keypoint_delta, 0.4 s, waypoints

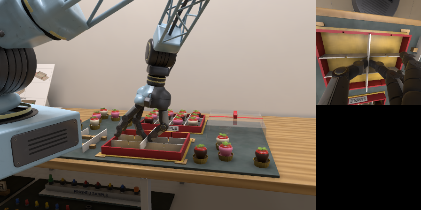R -40 294 900, -17 98 5, -95 -18 24, 0, tips 0 -12 175, 30 95 176, 0 8 177, -30 99 175. Camera 353, 0 21 98, 100 2 0

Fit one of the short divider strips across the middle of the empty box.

R502510500495500501496499501t500514493i500500500m500476487r500500500
